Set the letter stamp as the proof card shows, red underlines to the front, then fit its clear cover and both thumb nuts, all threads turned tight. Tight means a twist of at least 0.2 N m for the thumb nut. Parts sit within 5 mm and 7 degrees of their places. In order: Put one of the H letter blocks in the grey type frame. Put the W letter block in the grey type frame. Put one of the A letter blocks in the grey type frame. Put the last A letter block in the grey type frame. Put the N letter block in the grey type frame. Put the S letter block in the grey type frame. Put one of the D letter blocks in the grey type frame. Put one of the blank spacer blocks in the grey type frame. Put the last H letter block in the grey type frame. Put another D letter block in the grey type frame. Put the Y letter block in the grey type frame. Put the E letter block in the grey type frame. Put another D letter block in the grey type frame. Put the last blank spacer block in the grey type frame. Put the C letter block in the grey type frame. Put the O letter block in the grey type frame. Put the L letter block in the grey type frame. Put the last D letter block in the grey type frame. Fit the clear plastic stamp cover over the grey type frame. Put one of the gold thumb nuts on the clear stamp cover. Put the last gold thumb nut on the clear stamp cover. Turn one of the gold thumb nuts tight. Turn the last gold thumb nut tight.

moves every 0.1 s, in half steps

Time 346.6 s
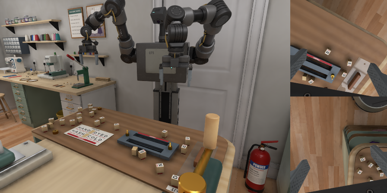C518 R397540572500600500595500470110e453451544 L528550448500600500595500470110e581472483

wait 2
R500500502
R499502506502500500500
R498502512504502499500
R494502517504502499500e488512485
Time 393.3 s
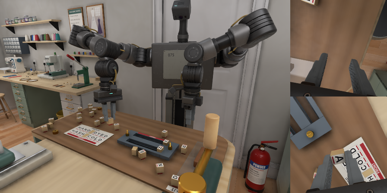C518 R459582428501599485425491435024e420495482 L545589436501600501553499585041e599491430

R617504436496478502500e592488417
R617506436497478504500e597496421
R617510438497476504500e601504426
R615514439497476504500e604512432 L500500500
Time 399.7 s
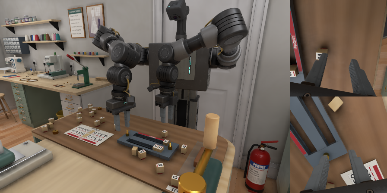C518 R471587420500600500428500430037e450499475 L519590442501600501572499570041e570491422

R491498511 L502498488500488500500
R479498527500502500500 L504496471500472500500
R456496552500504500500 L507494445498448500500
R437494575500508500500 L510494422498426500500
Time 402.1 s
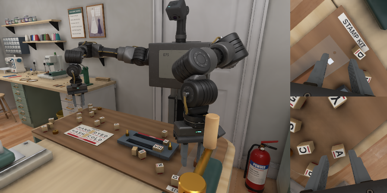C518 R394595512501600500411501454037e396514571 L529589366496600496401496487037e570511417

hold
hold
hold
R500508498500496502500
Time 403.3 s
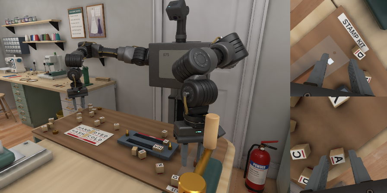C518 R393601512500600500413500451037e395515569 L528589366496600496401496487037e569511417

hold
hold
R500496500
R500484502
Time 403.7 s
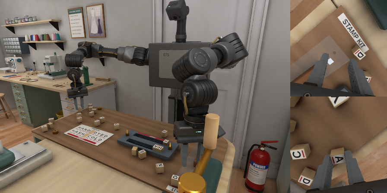C518 R393601512500600500413500451024e395515569 L528589366496600496401496487037e569511417

R502470500498500500496
R511452493498498500500
R524442481
R549452459500494500500
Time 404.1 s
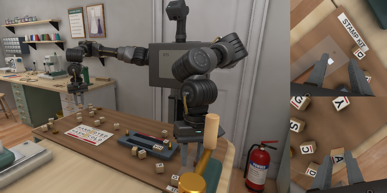C518 R395592510499600499413499450024e396512570 L528589366496600496401496487037e569511417

R573472438498490502500e502458437
R591486424498488502500e505452415
R602488416496488501500e513452397
R606490414496488501500
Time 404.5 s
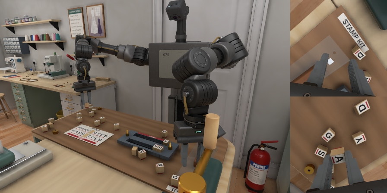C518 R412588496498600498417497444024e397503553 L528589366496600496401496487037e569511417

R606492414496488501500
R608494413496486501500
R608496411496486502500e544470373
R608496411496488502500e556470374
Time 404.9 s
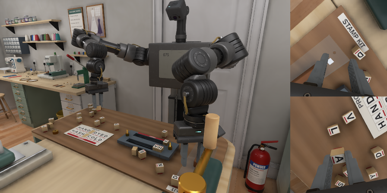C518 R433586479496600496423494437024e403496528 L528589366496600496401496487037e569511417

R606498412496488502500e565476377
R606498412496488501500e572484384
R604500414496486501500e577490391
R606500414496486502500
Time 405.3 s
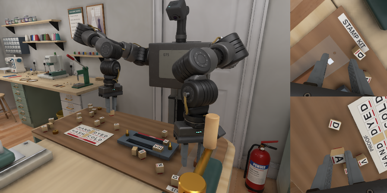C518 R454586461495600493429492430024e418492504 L528589366496600496401496487037e569511417

R606502414496486502500
R604504414496488502500
R604504414496488502500
R602504414496488502500e607504426
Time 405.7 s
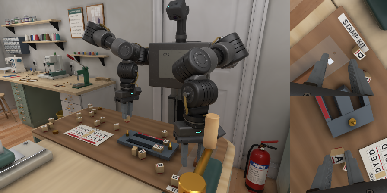C518 R476587443494599491435489424024e437493485 L529590366496600496401496487037e569511417

R604506414495486505500
R604508414495488505500
R604510414496488502500
R593512421496488502500
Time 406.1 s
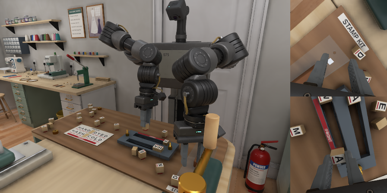C518 R497588425492599489443487419024e461496471 L529589366496600496401496487037e569511417

R576516434496490502500
R554516453496492502500
R533514472
R512506486
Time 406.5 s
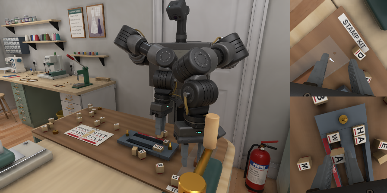C518 R510592415491599487448484416024e477500466 L529589366496600496401496487037e569511417

R501502496
hold
hold
R500500500
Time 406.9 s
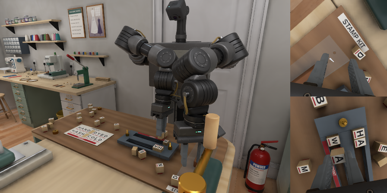C518 R510592414492599487448484416024e478501466 L528589366496600496401496487037e569511417

R500502500
R500506502
R500510502502500500500
R500512502
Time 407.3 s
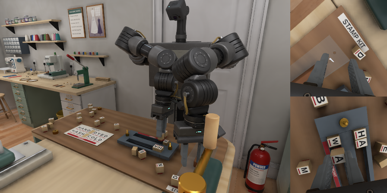C518 R510593414492599487448485416024e478501466 L528589366496600496401496487037e569511417

R500512502
R500512502
R500512502
R500512500
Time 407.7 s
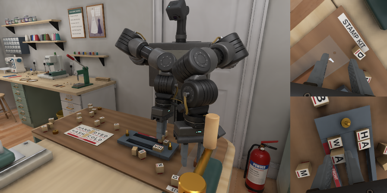C518 R510596415492599488448485416024e478503465 L528589366496600496401496487037e569511417

R500510500
R502506502
R502504504502498498500
R502506504504498498500
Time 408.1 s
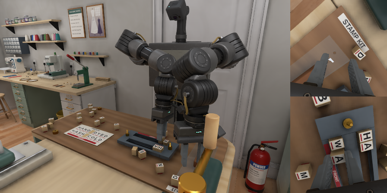C518 R511597415492599488448486416024e478504465 L529589366496600496401496487037e569511417

R502508500505500495500
R504510498511500493500
R503508496515500490500
R503508496515500490500
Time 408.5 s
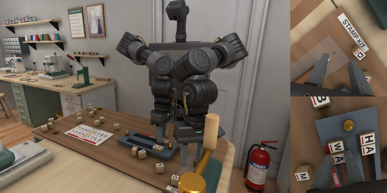C518 R511599414497600495448494415024e479507465 L528589366496600496401496487037e569511417

R502506498511500493500
R502504498507500495513
R500502500504500499500
hold
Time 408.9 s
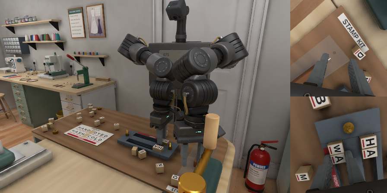C518 R511600414500600501448501415032e481509464 L528589366496600496401496487037e569511417

hold
hold
hold
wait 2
R496488502 L489502506
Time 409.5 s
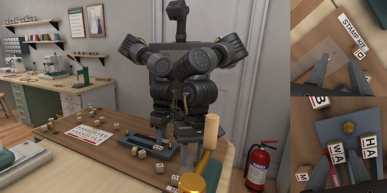C518 R511600414500600501447501415037e481509464 L528589366496600496401496487037e569511417

R491476507500504500500 L472504514
R473468526500510500500 L443508526
R452472547500516500500 L422514534
R426478568500524500500 L412520540
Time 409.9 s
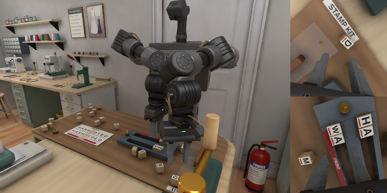C518 R505594420500600500441500420037e472504466 L517592371496600496401496487037e560514421

R410486584500532498500 L420522537e431524541
R405490593500534500500 L443520526e450520535
R405492595502534500500e378484558 L468514514e469516522
R407492593502534500500 L487508506e485510512
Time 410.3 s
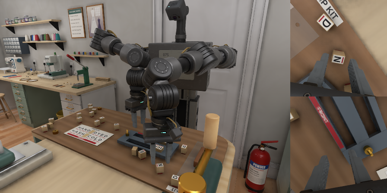C518 R485592439500600500423500436037e446501476 L506595376496600496401496487037e549519428

R405494593502534500500 Le497504504
R405498593502534500500
R403500595502534502500
R403498595500536502500
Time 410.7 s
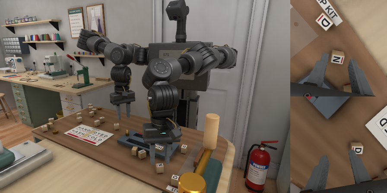C518 R466592458500600500410500456037e425500492 L506596376496600496401496487037e548519428

R403500593500534500500e418488601
R403502593502534500500e425482609
R405502595502534500500e434492611
R405504595502534500500e435510619
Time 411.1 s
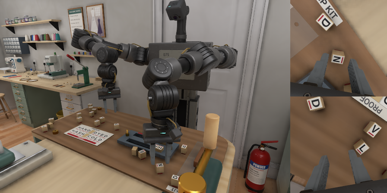C518 R447592477500600500402500479037e409498514 L506596376496600496401496487037e548519428

R405506593500534500500e440522627
R403508593500534502500e449526632
R407508591500534502500e460530630
R416510582502530502500e469530621
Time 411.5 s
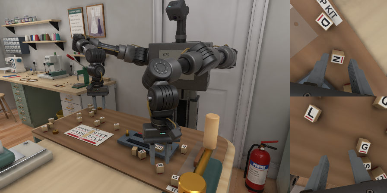C518 R427594495500600500400500503037e398503541 L506596376496600496401496487037e548519428

R428510570502526500500
R450508549502518500500
R468506530500512502500
R484504514500506502500
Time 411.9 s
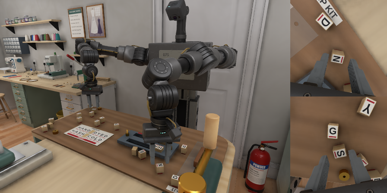C518 R418595505500600500401500515037e395509557 L506596376496600496401496487037e548519428

hold
hold
hold
L500510500
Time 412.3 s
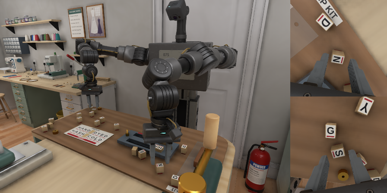C518 R417595505500600500401500515037e395510558 L506596376496600496401496487037e548519428

L500518500
L502522500
L502518500
L500514500
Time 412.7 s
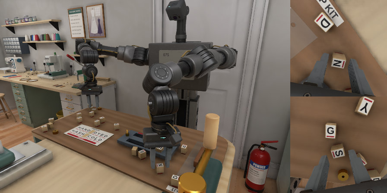C518 R417595505500600500401500515037e395509558 L506600376496600496401496487037e549521428

L500510500
hold
L500502500500500500484
hold
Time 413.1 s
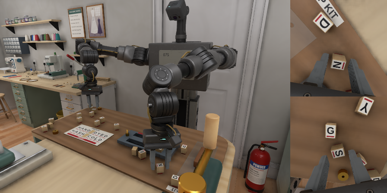C518 R417595505500600500401500515037e395509558 L506601376496600496401496487037e548522428

hold
hold
L502496500
L502486500
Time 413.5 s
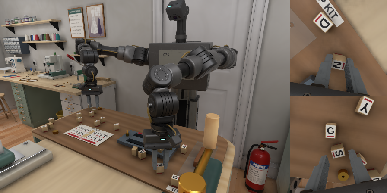C518 R417595505500600500401500515037e395509558 L506600376496600496401496487024e548522428

L500470500500502500496
L499452504500508500500
L499444508500518500500
L498456518498538498500
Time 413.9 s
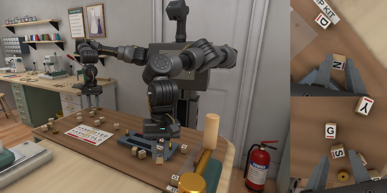C518 R417595505500600500401500515037e395509558 L506592376496600496400496493024e550516428

L496476529496560499500
L493490537494578499500
L491494541494586499500
L490496544494592499500
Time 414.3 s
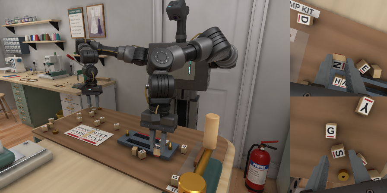C518 R418595505500600500401500515037e395509558 L504589384495600494413498550024e557506424

L490498544492592497500
L492500543492590497500
L492500543492590497500
L492500543491590495500e512476502
